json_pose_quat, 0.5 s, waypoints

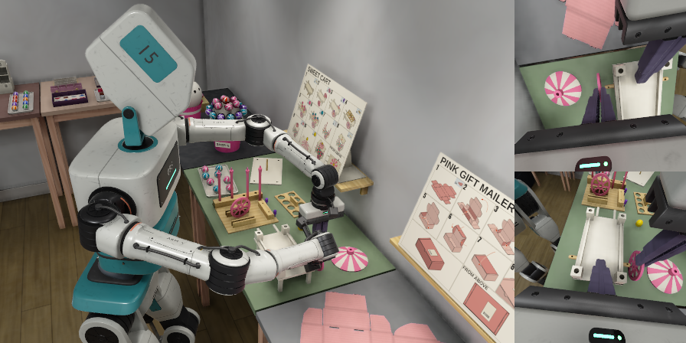R 488 34 79, -29 58 -76, 89 46 0, 0. L 564 100 90, 0 0 -100, -89 -46 0, 5. Base. Camera 481 -1050 1054, -8 85 -52, 99 10 1
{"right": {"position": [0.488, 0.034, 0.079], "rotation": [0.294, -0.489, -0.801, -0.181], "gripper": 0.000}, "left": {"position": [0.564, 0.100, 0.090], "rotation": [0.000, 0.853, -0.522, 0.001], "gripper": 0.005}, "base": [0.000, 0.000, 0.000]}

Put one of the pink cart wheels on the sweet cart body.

{"right": {"position": [0.487, 0.033, 0.073], "rotation": [0.292, -0.490, -0.802, -0.179]}, "left": {"position": [0.545, 0.091, 0.085], "rotation": [0.001, 0.853, -0.521, 0.001], "gripper": 0.000}}
